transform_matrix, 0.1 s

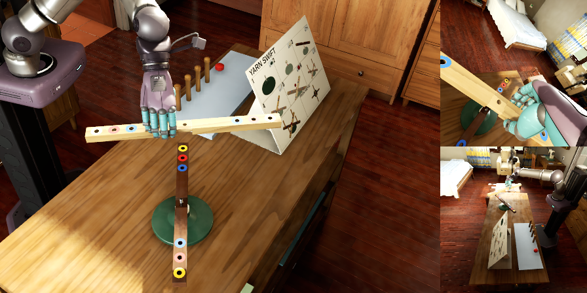R 601 -214 302, 2 1 -100, 42 -91 0, 26, tips 15 25 124, 21 66 125, 4 67 126, -13 66 122, -27 62 109. Camera 929 -912 979, -20 69 -69, 96 29 2
matrix: 0.905 0.425 0.018 0.601 0.425 -0.905 0.006 -0.214 0.018 0.002 -1.000 0.302; gripper: 0.026; thumb: 0.015 0.025 0.124; index: 0.021 0.066 0.125; middle: 0.004 0.067 0.126; ring: -0.013 0.066 0.122; little: -0.027 0.062 0.109

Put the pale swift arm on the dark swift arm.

matrix: 0.934 0.357 0.028 0.604 0.357 -0.934 0.004 -0.258 0.027 0.006 -1.000 0.255; gripper: 0.011; thumb: 0.015 0.054 0.114; index: 0.020 0.051 0.120; middle: 0.005 0.058 0.123; ring: -0.012 0.061 0.120
